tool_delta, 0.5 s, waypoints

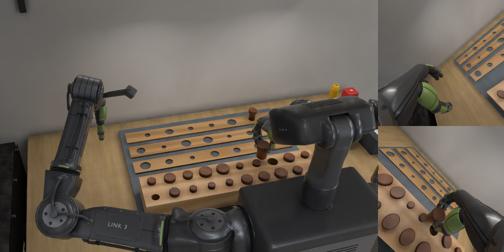R 264 881 1047, -2 100 3, -48 -4 87, 35, tips 15 21 124, 24 71 125, 6 71 125, -10 43 56, -22 41 51. L -227 754 961, -1 100 3, 18 3 -98, 71, tips 15 -4 124, 23 -89 125, 6 -90 125, -10 -40 66, -22 -39 59. Base. Camera 1035, 2 61 79, 100 -3 0

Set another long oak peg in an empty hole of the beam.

R465480501501499511485t501517496i499490498m500492498r500499500l500500500 L501500500500500500501t500500500i500500500m500500500r500500500l500500500 B500500500
